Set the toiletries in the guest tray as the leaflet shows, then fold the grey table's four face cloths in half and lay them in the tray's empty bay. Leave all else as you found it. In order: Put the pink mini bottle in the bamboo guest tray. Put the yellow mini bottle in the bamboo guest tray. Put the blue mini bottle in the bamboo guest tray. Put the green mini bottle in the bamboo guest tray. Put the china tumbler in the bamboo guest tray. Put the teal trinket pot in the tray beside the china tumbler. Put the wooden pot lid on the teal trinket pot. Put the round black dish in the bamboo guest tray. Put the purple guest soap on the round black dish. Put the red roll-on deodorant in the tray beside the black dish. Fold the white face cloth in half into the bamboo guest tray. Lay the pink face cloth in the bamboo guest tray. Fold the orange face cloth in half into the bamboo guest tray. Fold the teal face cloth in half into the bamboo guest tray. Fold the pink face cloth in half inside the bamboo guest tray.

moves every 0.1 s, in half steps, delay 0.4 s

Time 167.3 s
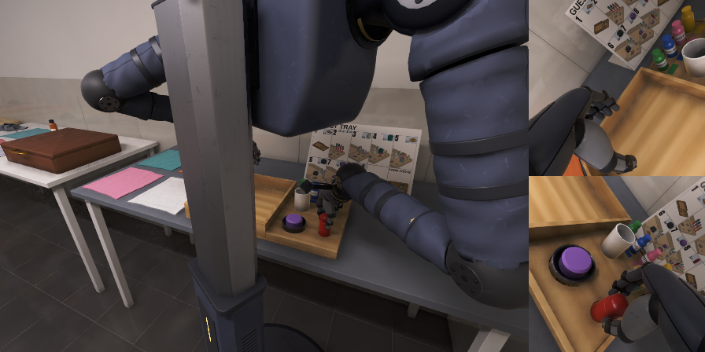C526 R543614407501600501494499600032t516521625i524568625m507567626r490543556l478542551e567559306 L480592467500600501424500435072t515497624i521410625m504410625r487409622l473408608e405517402

Rt500492500r500498507l501498506
Rt500497500r500500504l500499504
Rr500500503l500500503
Rr500500502l500500502
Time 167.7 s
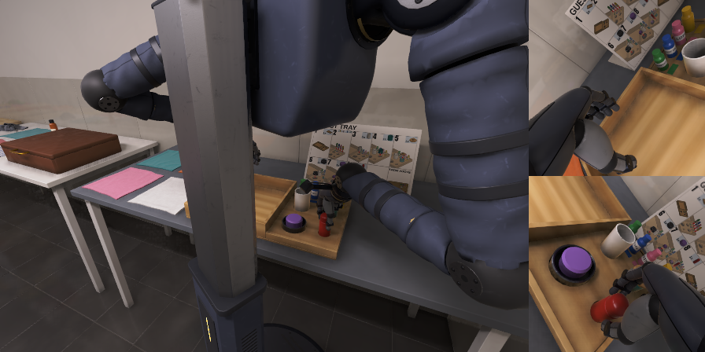C526 R543614407501600501494499600047t515514625i524576626m507576626r490542557l478541552e567559306 L480592467500600501424500435072t515497624i521410625m504410625r487409622l473408608e405517402

Rr500499503
Rr500500502
Rr500500502l500500501
hold
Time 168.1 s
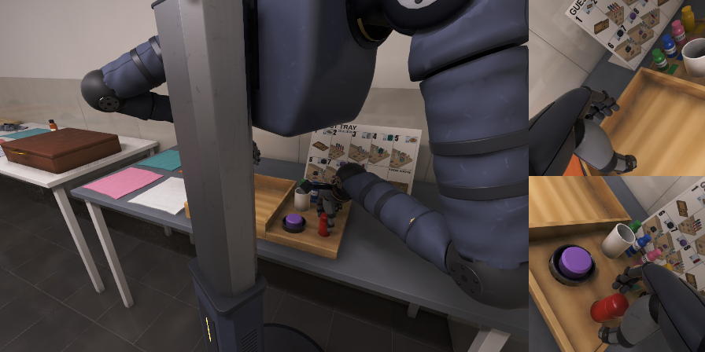C526 R543614407501600501494499600061t515509625i523584625m507584626r490541563l478540557e567559306 L480592467500600501424500435072t515497624i521410625m504410625r487409622l473408608e405517402

hold
R502492500l501499501
R500480500
R500466500
R500454500
R502448502
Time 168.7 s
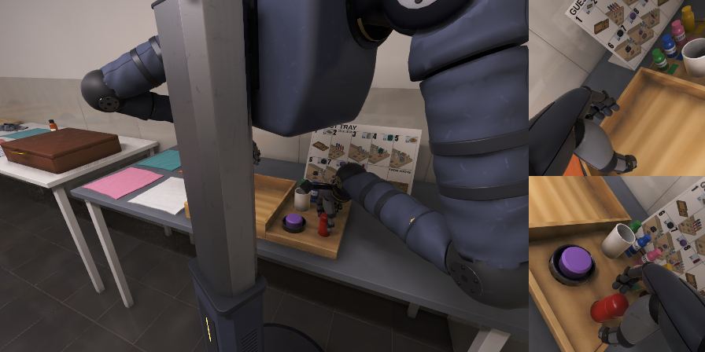C526 R543613407501600501494499600061t515509625i523584625m507584626r490540566l478540559e567559306 L480592467500600501424500435072t515497624i521410625m504410625r487409622l473408608e405517402

R500446502500502500500
R501444504500506500500
R503444507500512500500
R506450511498516502500
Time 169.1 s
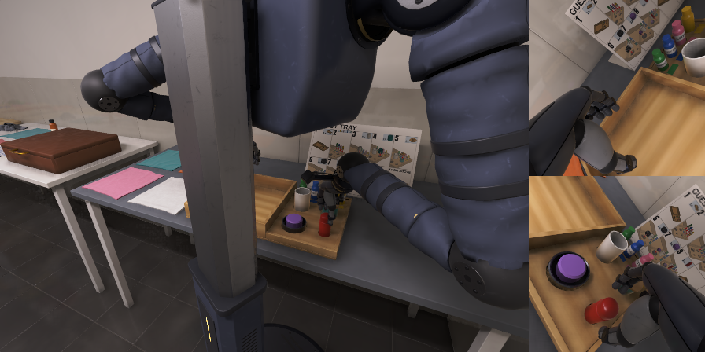C526 R543605407501600501494499600061t515509625i523584625m507584626r490540566l479539560e568558306 L480592467500600501424500435072t515497624i521410625m504410625r487409622l473408608e405517402

R505456515498520502500
R505462515500520500500e483512525
R506468513500518500500
R506478509500514500500
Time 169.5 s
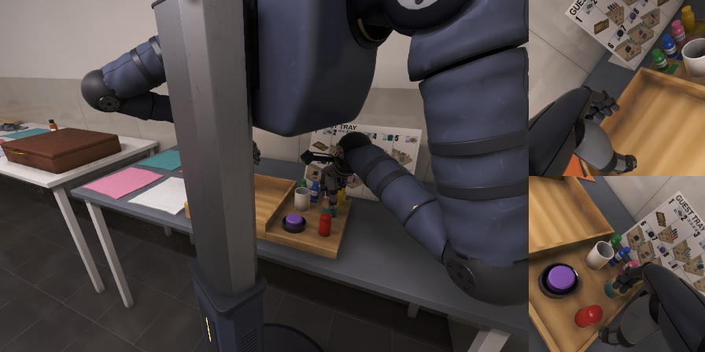C526 R544593408501600500502500600061t515509625i523584625m507584626r490540566l479539560e566560308 L480592467500600501424500435072t515497624i521410625m504410625r487409622l473408608e405517402

R503486507500510502500
R502492502
hold
hold
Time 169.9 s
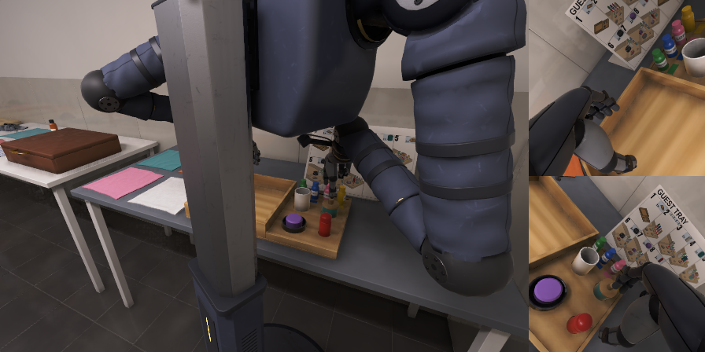C526 R545586411500600500515500599061t515509625i523584625m507584626r490540566l479539560e562562313 L480592467500600501424500435072t515497624i521410625m504410625r487409622l473408608e405517402

hold
B499500498
B498500491
B495500481
B492500470
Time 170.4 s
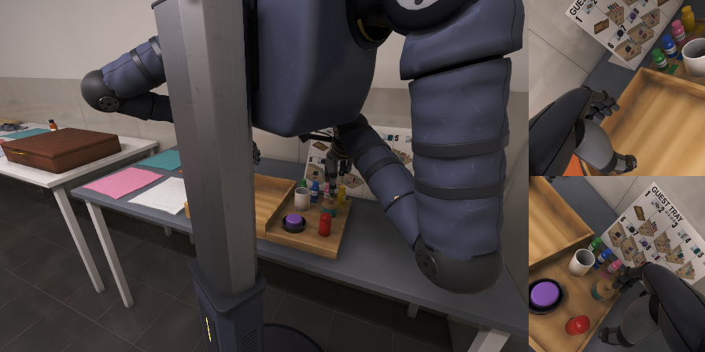C526 R545585412500600500517500599061t515509625i523584625m507584626r490540566l479539560e561562314 L480592467500600501424500435072t515497624i521410625m504410625r487409622l473408608e405517402

B490500461
L500500498 B488501452
L502500500 B485501444
B483501438
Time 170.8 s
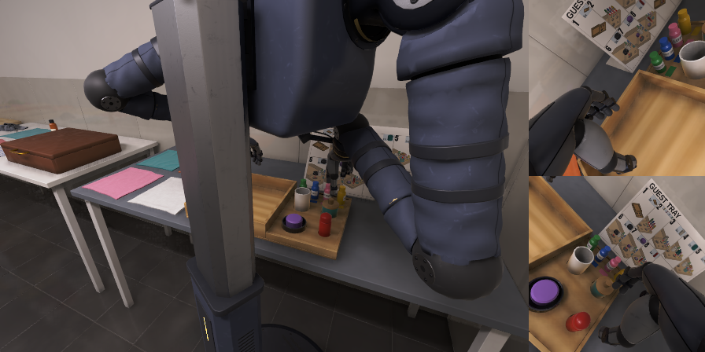C526 R546585408500600500521500598061t515509625i523584625m507584626r490540566l479539560e557562309 L484592467500600500421500439072t515497624i521410625m504410625r487409622l473408608e406517406

B482501432
R498500498 B481501426
B480502422
B479502420
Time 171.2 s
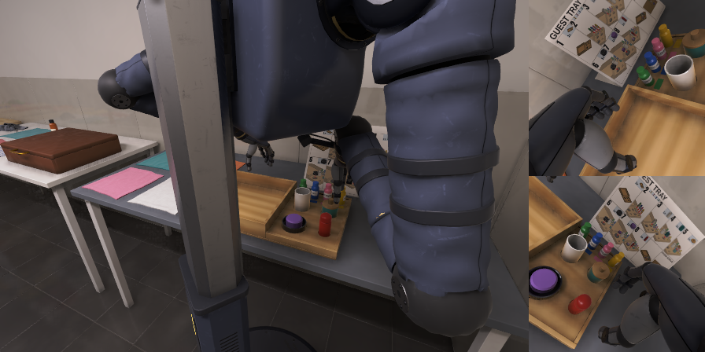C526 R547585397500600500537500593061t515509625i523584625m507584626r490540566l479539560e542562297 L496593465500600500412500452072t515497624i521410625m504410625r487409622l473408608e408518417

B478502419
L500500500 B478502420
B479502420
B480502423
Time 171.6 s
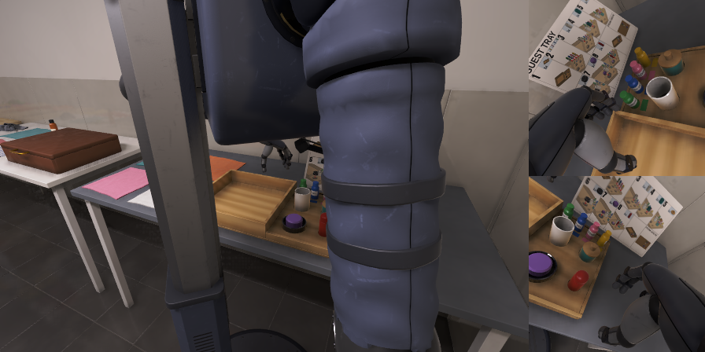C526 R546585380500600500557500582061t515509625i523584625m507584626r490540566l479539560e518562284 L511592458500600500403500474072t515497624i521410625m504410625r487409622l473408608e415518432

R502500500 B480502427
B482501432
B484501438
B485501444
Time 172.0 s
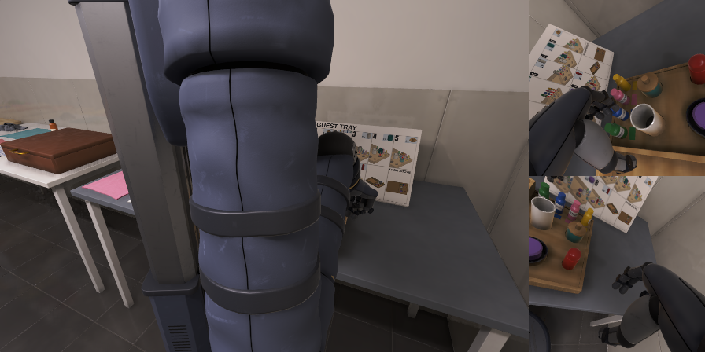C526 R540585364500600500575500566061t515509625i523584625m507584626r490540566l479539560e491562277 L525592448500600500400500498072t515497624i521410625m504410625r487409622l473408608e426518445

L500500500500500502500 B487501451
B490501461
R502500502 B493501470
B495501480
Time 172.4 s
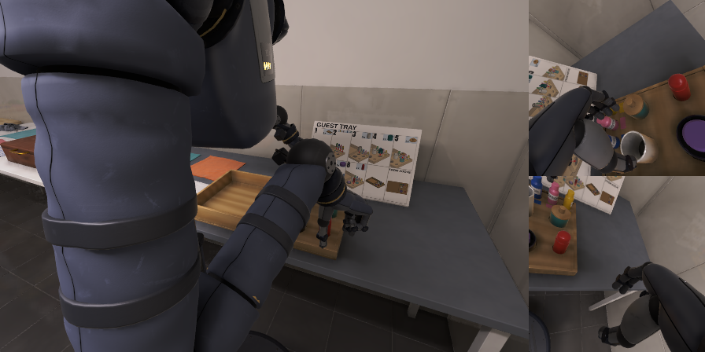C526 R533585352500600500586500551061t515509625i523584625m507584626r490540566l479539560e468562276 L534592438500600500401500516072t515497624i521410625m504410625r487409622l473408608e436518453

B497500490
L500500502 B495500497
B487500499
B474500500
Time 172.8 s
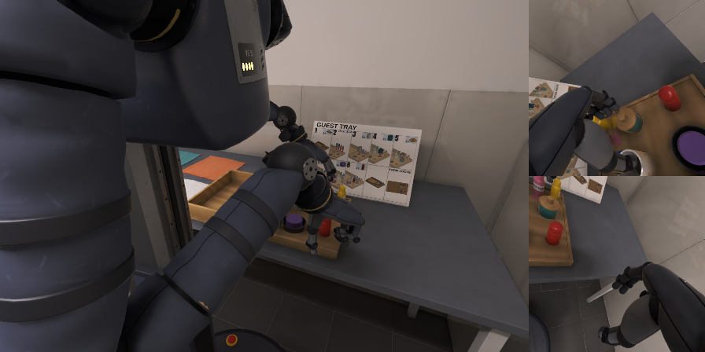C526 R528585347500600500591500542061t515509625i523584625m507584626r490540566l479539560e457562278 L538592432500600500403500526072t515497624i521410625m504410625r487409622l473408608e442518457

B462500501
B452500502
B444500502
B438500501
